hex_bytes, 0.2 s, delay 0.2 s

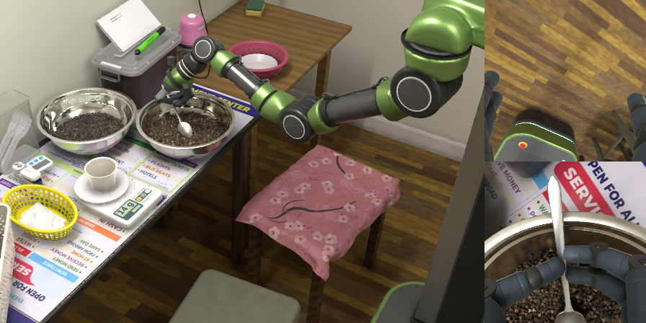R -197 1058 1587, -25 92 32, 86 5 51, 0, tips 0 -9 128, 12 7 130, -12 7 131. L 456 1235 375, -2 100 -2, -100 -2 8, 126, tips 0 75 145, 12 -74 147, -12 -74 147. Camera 1881, 1 63 78, 100 -1 0

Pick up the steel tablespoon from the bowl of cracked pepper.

7BD7FB7D889D8D07E4FF58008008008008008008008008008007FF800800800800000800800800800800800800800800
